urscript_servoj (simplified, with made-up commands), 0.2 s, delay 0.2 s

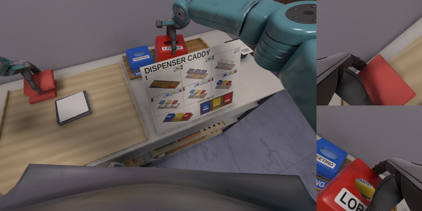R joints 96 4 -102 47 73 -52 45, 682 -35 191, 1 0 -100, 99 14 1, 96, tips 15 -22 117, 21 115 119, 4 115 121. L joints 54 76 -61 82 57 -49 46, 502 571 107, -2 -1 -100, -87 -49 3, 96, tips 15 17 119, 21 -109 122, 4 -108 124. Torso joints 346. Base. Camera 122 3 565, 51 2 -86, 4 -100 0
right: servoj([1.6786, 0.0630, -1.7864, 0.8202, 1.2763, -0.9119, 0.7924])
right: rq_move(0)
right: set_thumb([0.015, -0.022, 0.117])
right: set_index([0.021, 0.115, 0.119])
right: set_middle([0.004, 0.115, 0.121])
left: servoj([0.9344, 1.3263, -1.0588, 1.4310, 0.9947, -0.8630, 0.7983])
left: rq_move(0)
left: set_thumb([0.015, 0.017, 0.119])
left: set_index([0.021, -0.109, 0.122])
left: set_middle([0.004, -0.108, 0.124])
set_torso([0.346])
set_base([0.000, 0.000, 0.0000])

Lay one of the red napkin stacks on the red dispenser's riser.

right: servoj([1.6796, 0.0636, -1.7867, 0.8223, 1.2755, -0.9126, 0.7940])
right: set_thumb([0.014, -0.017, 0.119])
right: set_index([0.021, 0.110, 0.121])
right: set_middle([0.005, 0.109, 0.122])
left: servoj([0.8526, 1.4563, -1.0653, 1.8785, 0.8187, -0.9942, 1.1681])
left: set_thumb([0.015, 0.014, 0.120])
left: set_index([0.021, -0.104, 0.124])
left: set_middle([0.004, -0.105, 0.125])
set_base([0.000, 0.000, 0.0002])
